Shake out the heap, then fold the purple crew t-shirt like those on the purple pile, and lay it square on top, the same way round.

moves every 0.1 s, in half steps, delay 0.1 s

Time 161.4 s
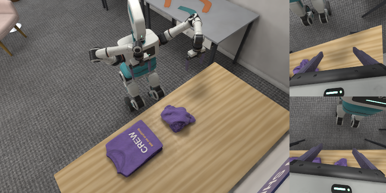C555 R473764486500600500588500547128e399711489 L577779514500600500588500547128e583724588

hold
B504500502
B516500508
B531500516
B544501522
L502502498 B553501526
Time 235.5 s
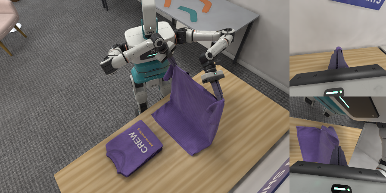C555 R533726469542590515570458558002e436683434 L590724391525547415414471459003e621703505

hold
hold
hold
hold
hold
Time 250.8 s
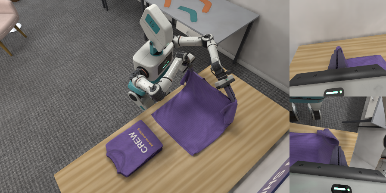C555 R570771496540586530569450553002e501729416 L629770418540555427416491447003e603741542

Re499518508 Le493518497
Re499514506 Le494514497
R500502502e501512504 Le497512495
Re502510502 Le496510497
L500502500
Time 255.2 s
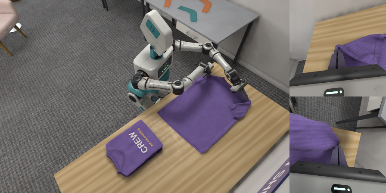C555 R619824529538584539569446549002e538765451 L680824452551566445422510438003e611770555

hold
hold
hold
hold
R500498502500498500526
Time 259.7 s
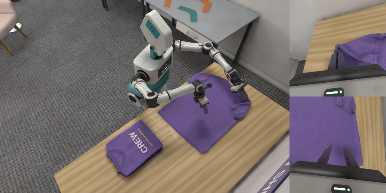C555 R585800421529595487526479406050e493739410 L680824452551567446422510439003e610769554

R487502440503534493503
R487506442503534493500
R487506440503532493500
R487508440503532493500
R488510443503532493500
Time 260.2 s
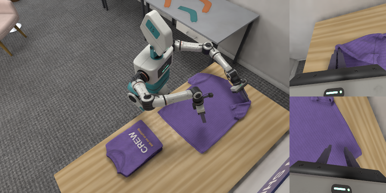C555 R581801403530593480491482402053e486741406 L680824452551567446422510439003e610769554

R488510443503534493500
R487510442503534493500
R487512442503532493500
R488512443503532493503e489504496
R488514443503534493500
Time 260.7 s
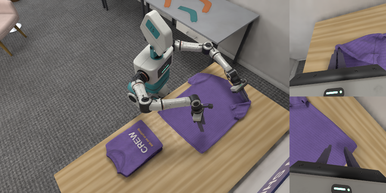C555 R578804389530592475463487408053e483744404 L680824452551567446422510439003e610769554

R488514445504534491500
R488516445503532493500
R488516445503532493500
R488516445501532492500
R488514447501532492500
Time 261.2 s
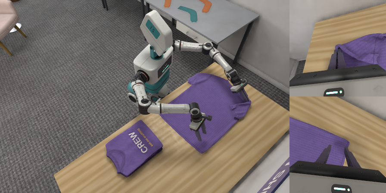C555 R574808374528591469435494424056e481746403 L680824452551567446422510439003e610769554

R492512458503526494500
R493510470501518496500
R497506485501510496500
R499502494500504498500
hold
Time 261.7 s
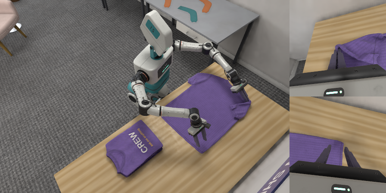C555 R573811365526590466423499437056e481748402 L680824452551567446422510439003e610769554

hold
R503508496
R505520493
R509532487
R511540484
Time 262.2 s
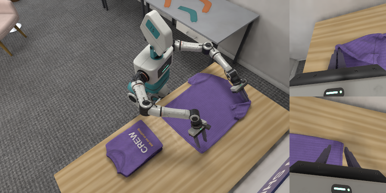C555 R573814364526590466423499437056e482749402 L680824452551567446422510439003e610769554

R514544480
R514542482500500502500
R511534486
R508524489
R503512493
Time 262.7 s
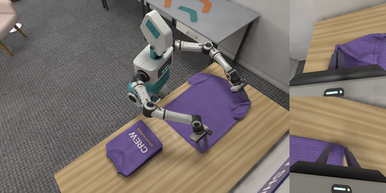C555 R577824360525591466422498437056e487755402 L680824452551567446422510439003e610769554

R500504498
hold
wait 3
R500502500
R500506500
R500508500
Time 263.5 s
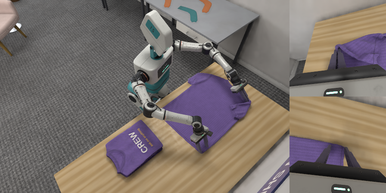C555 R577825359525591466422498437056e488756403 L680824452551567446422510439003e610769554

R500508500
R500506500
R500504500500500500497
R500504500
hold
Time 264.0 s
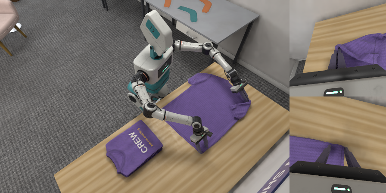C555 R577827359525591466422498437056e488756402 L680824452551567446422510439003e610769554

R500504500500500500509
hold
hold
hold
hold
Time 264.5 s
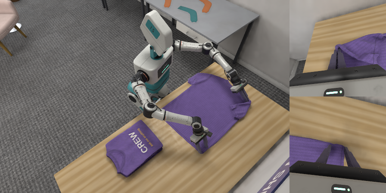C555 R577828359525591466422498437055e488757402 L680824452551567446422510439003e610769554

hold
hold
R500504500
hold
R500506500
hold
hold
hold
R500508500
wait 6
R500508500500500500492
hold
R500508500500500502500
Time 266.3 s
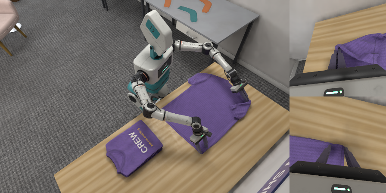C555 R577828359526590466423499437047e488757402 L680824452551567446422510439003e610769554

hold
R498508500500500502494
hold
hold
hold
R498508498500500502492
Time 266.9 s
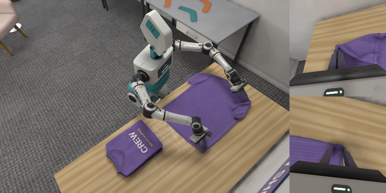C555 R577828359526590466423499437041e488757402 L680824452551567446422510439003e610769554

hold
hold
hold
R496510499500500502493
hold
R496508497
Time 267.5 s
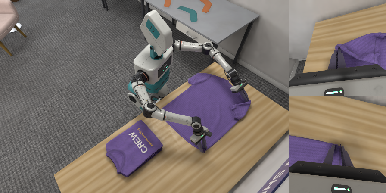C555 R577828359527590466423499436027e488757402 L680824452551567446422510439003e610769554

hold
R496510499502500502493
hold
hold
hold
R496508499499502504493
